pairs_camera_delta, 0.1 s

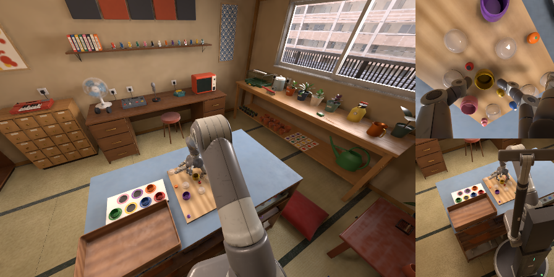R -81 239 991, -3 79 61, -96 -18 19, 53, tips 0 -40 176, 30 125 156, 0 37 178, -30 124 157. Base. Camera 854, 0 -79 -61

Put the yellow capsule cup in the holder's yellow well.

position x=+0 y=+6 z=+5 rotation rx=+0.2 ry=-0.1 rz=+0.0 grip=+1 thumb thumb_x=+0 thumb_y=+0 thumb_z=+0 index index_x=+0 index_y=+1 index_z=-1 middle middle_x=+0 middle_y=+0 middle_z=+0 ring ring_x=+0 ring_y=+0 ring_z=+0
